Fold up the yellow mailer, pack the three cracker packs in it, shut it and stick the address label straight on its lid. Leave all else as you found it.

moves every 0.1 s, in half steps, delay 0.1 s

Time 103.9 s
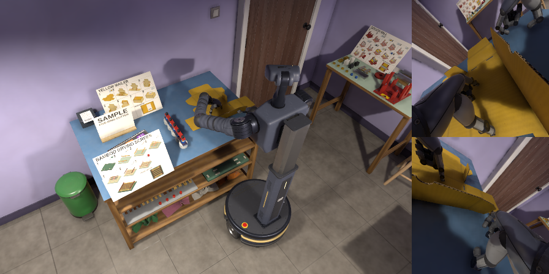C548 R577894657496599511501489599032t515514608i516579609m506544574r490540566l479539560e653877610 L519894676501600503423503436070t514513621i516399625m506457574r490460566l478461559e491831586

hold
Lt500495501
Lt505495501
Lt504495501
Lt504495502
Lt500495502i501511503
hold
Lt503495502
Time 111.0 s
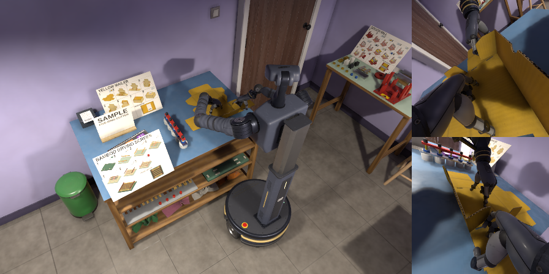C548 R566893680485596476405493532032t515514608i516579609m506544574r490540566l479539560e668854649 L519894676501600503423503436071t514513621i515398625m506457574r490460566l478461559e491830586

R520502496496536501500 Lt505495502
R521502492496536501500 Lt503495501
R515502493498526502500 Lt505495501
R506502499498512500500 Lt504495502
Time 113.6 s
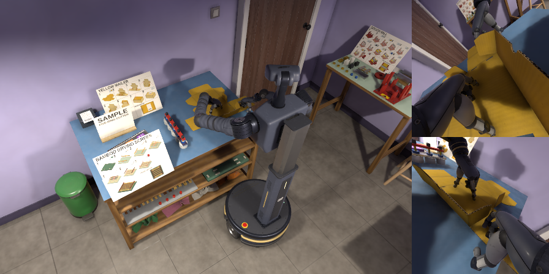C548 R571893678476595479419493558032t515514608i516579609m506544574r490540566l479539560e676856643 L519894676501600503423503436071t514513621i515398625m506457574r490460566l478461559e491830586

Lt504495501
R508488511 Lt503495501
R527456523 Lt500495501i502510502
R539444531502504498500 Lt503495502i502509502
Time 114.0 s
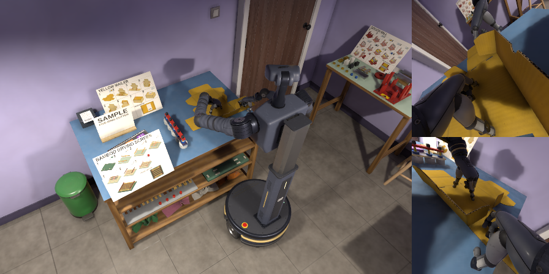C548 R573891679476595479419493558032t515514608i516579609m506544574r490540566l479539560e676855643 L519894676501600503423502436070t514513621i515399625m506457574r490460566l478461559e491830586

R535464530509514492500 Lt505495502i502508502
R524488528512522489500 Lt505495502i502508502
R518498529514526487500 Lt503495502
R516502527516528487500 Lt505495502
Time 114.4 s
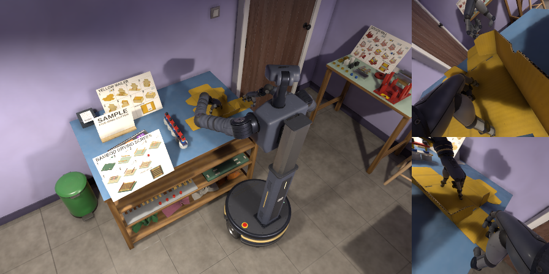C548 R581883685480597489426492567032t515514608i516579609m506544574r490540566l479539560e682851645 L519894676501600503423503436071t514513621i515398625m506457574r490460566l478461559e491830586

R516504527518528486500 Lt504495502
R516506527518528486500 Lt505495501
R516506527516528487500 Lt503495501
R516504527516528487500 Lt505495501
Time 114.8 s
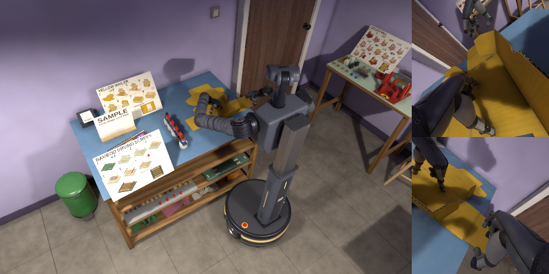C548 R586883691490599507443489581032t515514608i516579609m506544574r490540566l479539560e679854642 L519894676501600503423502436071t514513621i515398625m506457574r490460566l478461559e491830586

R516504529518528486500 Lt504495502
R516506527518528486500 Lt500495501
R516506527515528485500 Lt503495501i502509502
R513516526514526487500 Lt505495501i503509502
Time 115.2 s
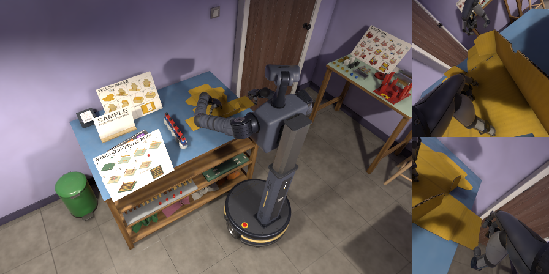C548 R591884697503598520460483590032t515514608i516579609m506544574r490540566l479539560e674858641 L519894676501600503423503436070t514513621i515398625m506457574r490460566l478461559e491830586

R508538521511520492500 Lt505496502
R505556513507510494500 Li503510503
R502562508503504495500 Li502511503
R497550507e498506492 Lt502495501
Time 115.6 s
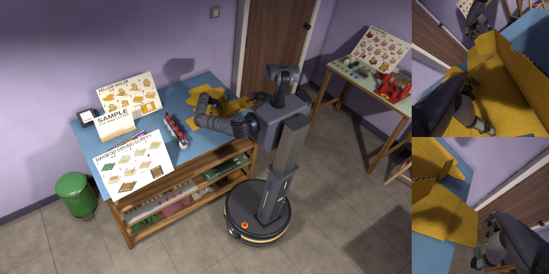C548 R593893700509596525468479592032t515514608i516579609m506544574r490540566l479539560e672862638 L519894676501600503423503436070t515513621i516398625m506457574r490460566l479461559e491830586

R492526512 Lt499495501
R489508517 Lt504495501i502510502
R487502517
R491500516 Lt503495502
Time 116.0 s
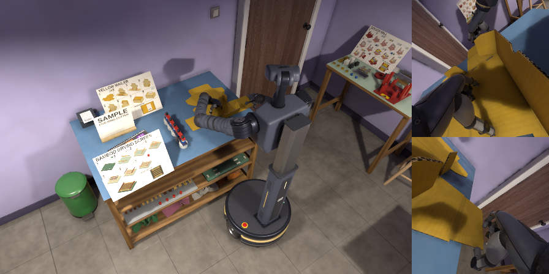C548 R591896702510596525468479592033t515514608i516579609m506544574r490540566l479539560e670862638 L519894676501600503423503436071t514513621i515398625m506457574r490460566l478461559e491830586

R494496511
R496494509
R495492507
R497492507t501502500 Lt504495502
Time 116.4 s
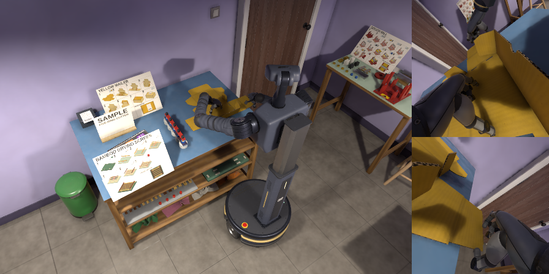C548 R591895703510596525468479592033t515513609i516579609m506544574r490540566l479539560e669861639 L519894676501600503423503436071t514513621i515398625m506457574r490460566l478461559e491830586

hold
Rt501503499 Lt500495502
Lt503495502
R495502507 Lt505495502
Lt504495501
Rt501503499 Li503510503
Lt500495501
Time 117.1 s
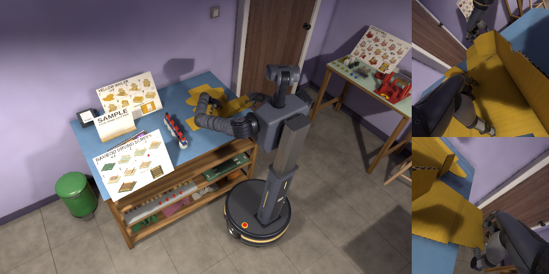C548 R591894703510596525468479592032t515514609i516579609m506544574r490540566l479539560e669861639 L519894676501600503423502436071t514513621i515398625m506457574r490460566l478461559e491830586

R495500507500500502500 Lt504495502i504511503
R495496505501496506500 Lt502495502
R497492505502494510500 Lt504495501i504510502
R497488505501490516500 Lt500495501
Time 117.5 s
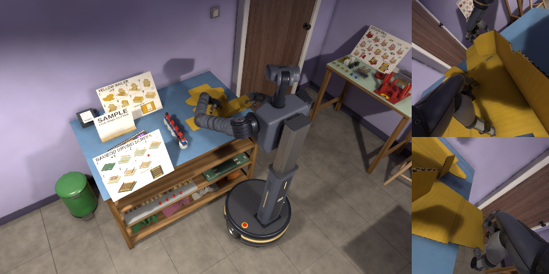C548 R591893703507596526467477592032t515514608i516579609m506544574r490540566l479539560e672861639 L519894677501600503423503436071t515513621i515398625m506457574r490460566l478461559e491830586

R495486503502488520500t501503499 Lt504495501
R495484503505484524500 Lt504495502
R495482503505480525500 Lt502495502
R495480503503478526500
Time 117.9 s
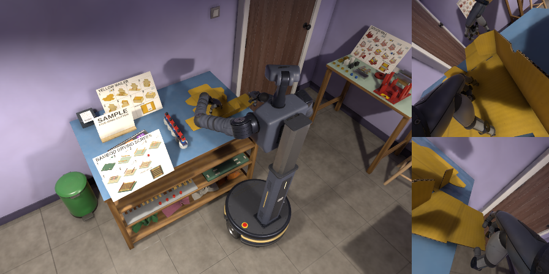C548 R590890702489595529461470587032t515515608i516579609m506544574r490540566l479539560e681858637 L519894677501600503423503436071t515513621i515398624m506457574r490460566l478461559e491830586

R492480502505474525500 Lt504495502
R490478500508470521500
R487476499513468514500t501502499 Lt500495502
R485476497516468509500 Lt503495502
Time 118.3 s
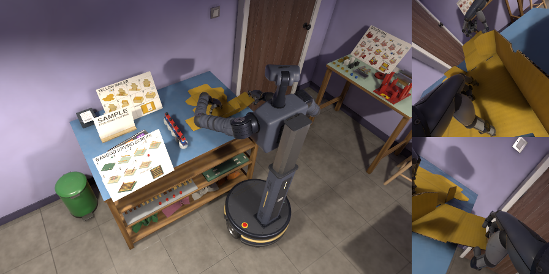C548 R588885701469590529450458576031t516515608i516579609m506544574r490540566l479539560e690851636 L519894677501600503423503436071t515513621i515398624m506457574r490460566l479461559e491830586

R485476495520466506500 Lt502495501
R485476495521466504500 Lt500495501
R482476493521468502500t500502500 Lt503495501
R478474492518468498500t499502500 Lt502495502i504511503
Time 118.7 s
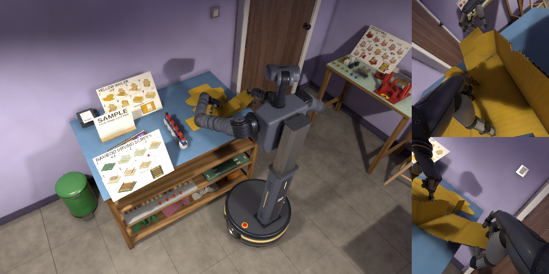C548 R585879699458584533436446555031t517515608i516579609m506544574r490540566l479539560e695844639 L519894677501600503423503436071t514513621i515398624m506457574r490460566l479461559e491830586

R478474492515472495500 Lt504495502
R481476496507482496500t498502500
R481478498 Lt500495502
R481478498 Lt504495502
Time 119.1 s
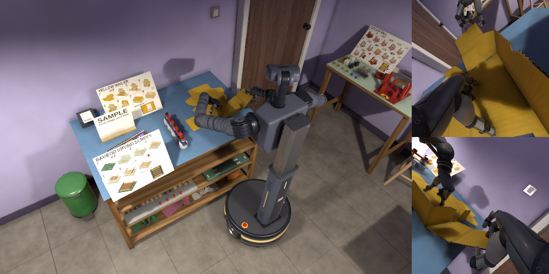C548 R582874697455583534427444539032t517515608i516579609m506544574r490540566l479539560e696837645 L519894677501600503423503436071t515513621i515398625m506457574r490460566l478461559e491830586

R480478500 Lt503495502
R478480501 Lt502495502
R477480499t498502500 Lt504495501
R477482497t497502500 Lt503495501
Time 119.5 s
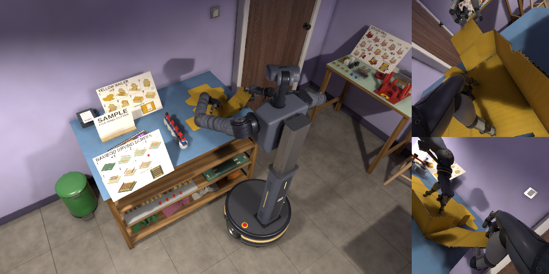C548 R579869695455583534427444539032t517515608i516579609m506544574r490540566l479539560e694837647 L519894677501600503424502436071t515513622i515398625m506457574r490460566l478461559e491830586

R475482499 Lt502495501
R475482499
R475484497 Lt504495502
R474486495 Lt503495502
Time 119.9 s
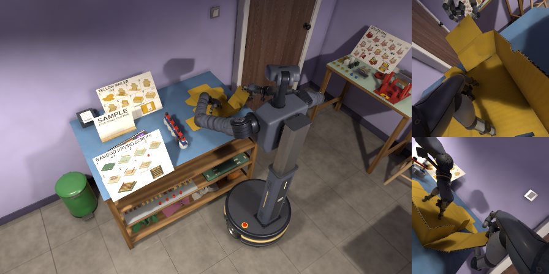C548 R575864693454582534427444539031t514515608i516579609m506544574r490540566l479539560e691838649 L519894677501600503424502436071t515513621i515398625m506457574r490460566l478461559e491830586

R474486493t500501500
R472486492t501501500e480506512 Lt502495501
R469486488t501500500e478508513 Lt498495501
R464484485t502500500e471516510 Lt503495501
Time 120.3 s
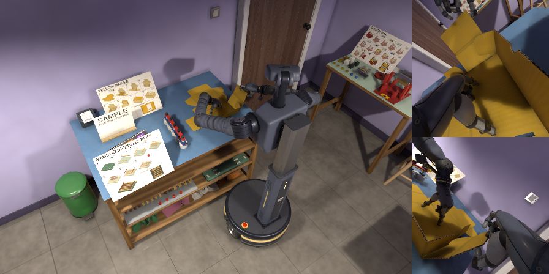C548 R569861691454582534427444538031t513515608i516579609m506544574r490540566l479539560e687839651 L519894677501600503423502436071t515513621i515398625m506457574r490460566l478461559e491830586

R460486484e467520509
R462490485t502500500e467518509 Lt503495502
R469494488
R482498493t502500500
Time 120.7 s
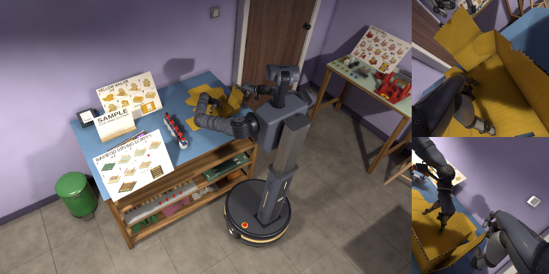C548 R563858687454582533427444538031t515515608i516579609m506544574r490540566l479539560e682842652 L519894677501600503423503436071t515513621i515398625m506457574r490460566l478461559e491830586

R492502500 Lt501495502
Lt503495502
Lt502495502i505511503
Rt501499500 Lt501495501
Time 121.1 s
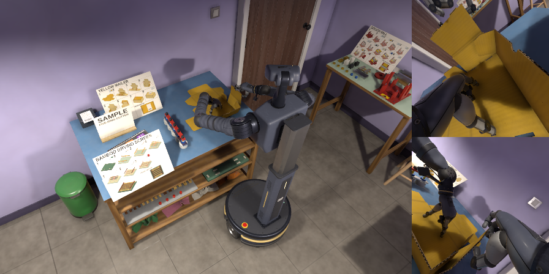C548 R561857686454582533427444538032t516515608i516579609m506544574r490540566l479539560e680844653 L519894677501600503424502436071t516513621i515398625m506457574r490460566l478461559e491830586

Lt504495501
Lt503495501
Lt501495502
Lt498495502
Lt503495502
Rt500500499 Lt503495501
Lt502495501
Lt499495501
Rt500500501 Lt503495502
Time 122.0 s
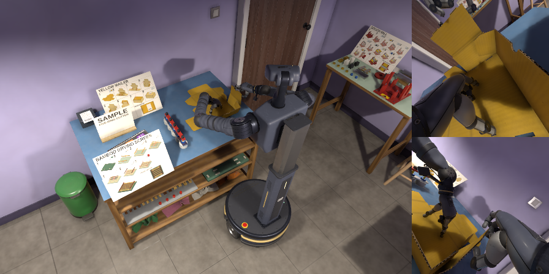C548 R561858686454582533427444538032t516514607i516579609m506544574r490540566l479539560e680844653 L519894677501600503424502436071t516513621i516398625m506457574r490460566l479461559e491830586

Rt500500501 Li504511503
Lt499495502
Lt503495502
Lt503495501
Lt502495501
Lt499495501
Lt503495502
hold
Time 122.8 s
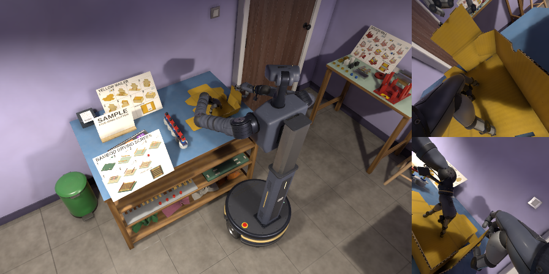C548 R561857686454582533427444538032t515514608i516579609m506544574r490540566l479539560e680844653 L519894677501600503424502436070t515513621i515398625m506457574r490460566l478461559e491830586

Lt499495502
Lt504495501
Lt503495501
Lt502495501
Rt501501500 Lt503495502
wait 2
Lt499495501i504510502
R498500502t500498502i499503504 L498536488t501490504i502512503
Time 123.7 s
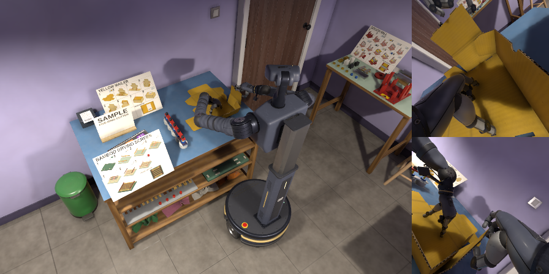C548 R561857686454582533427444538032t516515608i516579609m506544574r490540566l479539560e680844653 L519894677501600503424502436071t516513621i515398625m506457574r490460566l478461559e491830586

R516480501t500492512i500510515 L496502491492500502500t500483504i500515501
R537456501t499483516i500519516 L491458494495498503500t500482502i500515497e479470498
R518452507494500493500t499477511i501521509 L474434503503494504500e471462490
R482462510489500484500t499482502 L458432507509490502500t500494494i500508485e470464482
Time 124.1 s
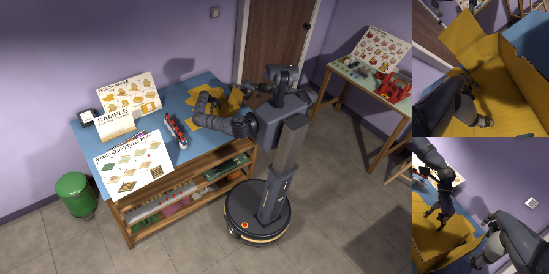C548 R565850687456584532426446540059t515498624i515599625m506544574r490540566l479539560e684837655 L516886677499600502425500434045t515495624i515414623m506457574r490460566l478461559e487826585

R453480512483500475500t501491499i500506498 L432466506517486505500t500492488i500503492
R443494512480500471500t501496499 L408498509526482507500t500491485i500503492
R443500512477500470500 L396516509528480508500t500492492i500502498
R447502509477500470500t500499500i500501500 L396516509530480508500t500490501i502514492m500500498r500499498l500499498
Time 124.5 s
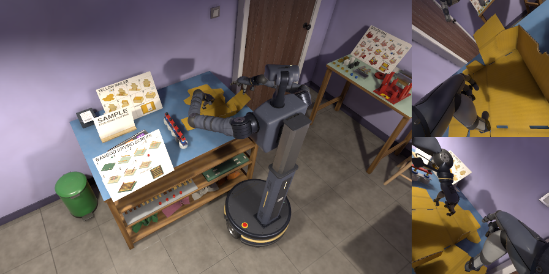C548 R555848689474595519417468546071t515488623i515605624m506544574r490540566l479539560e665833666 L498883679493598518434509426033t516485610i515419613m506457574r490460566l478461559e482825576

R447500509477500470500 L400514508531478510500t500501499i500502496m500499500r500499500l501500500
R447500509479498470500 L402514508529478510500t500498497i500501500m500500499r500500499
R452504506483492475500 L432512506520486506500t500505496i499493501m500500501r500500501l500500501
R462512502486486482500 Lt500502498
